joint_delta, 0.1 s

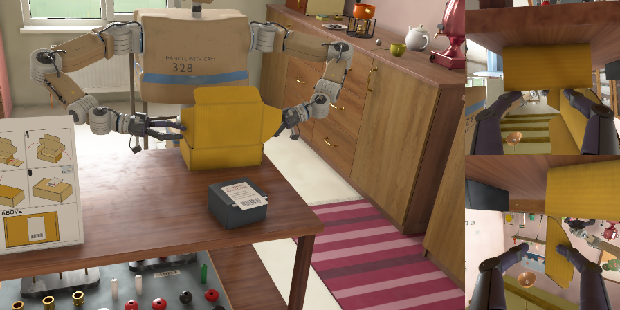R joints 78 60 -104 100 14 29 -18, 480 -156 930, 36 93 -7, -93 36 -3, 45, tips 0 -31 146, 0 30 146. L joints 88 53 -109 99 -9 39 -26, 411 116 884, 0 -94 -33, 100 -1 1, 70, tips 0 44 146, 0 -43 147. Torso joints 390. Base. Camera 1732 -436 1497, -84 30 -44, 31 95 6

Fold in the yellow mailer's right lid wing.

R521483501523479484505501t500500500i500501500 L494496493496497491494504t500503500i500499501 B500500500
